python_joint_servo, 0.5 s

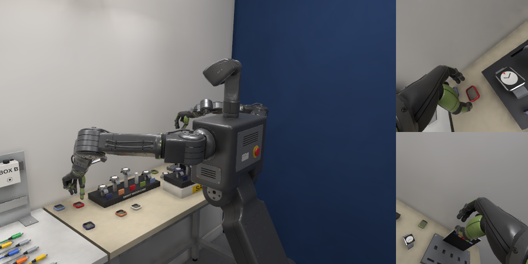R joints 96 74 -87 119 -131 57 -123, 538 -310 286, 37 0 -93, 93 0 37, 16, tips 15 31 125, 24 62 125, 6 62 125, -10 40 66, -22 39 59. L joints 94 42 -123 76 72 -32 47, 628 288 61, -1 1 -100, -100 7 1, 59, tips 15 -10 125, 24 -84 126, 6 -84 125, -10 -40 66, -22 -39 59. Torso joints 475. Base. Camera -532 947 657, 58 -78 -23, -80 -60 3
right.servo_j([1.677, 1.287, -1.525, 2.073, -2.281, 1.002, -2.147])
right.gripper.move(0.016)
right.move_thumb(0.015, 0.031, 0.125)
right.move_index(0.024, 0.062, 0.125)
right.move_middle(0.006, 0.062, 0.125)
right.move_ring(-0.010, 0.040, 0.066)
right.move_little(-0.022, 0.039, 0.059)
left.servo_j([1.649, 0.739, -2.141, 1.321, 1.250, -0.558, 0.821])
left.gripper.move(0.059)
left.move_thumb(0.015, -0.010, 0.125)
left.move_index(0.024, -0.084, 0.126)
left.move_middle(0.006, -0.084, 0.125)
left.move_ring(-0.010, -0.040, 0.066)
left.move_little(-0.022, -0.039, 0.059)
torso.move(0.475)
base.move(0.000, 0.000, 0.000)

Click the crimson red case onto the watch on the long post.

right.move_little(-0.021, 0.039, 0.060)
left.servo_j([1.595, 0.721, -2.135, 1.294, 1.161, -0.546, 0.928])
left.gripper.move(0.060)
left.move_thumb(0.015, -0.009, 0.125)
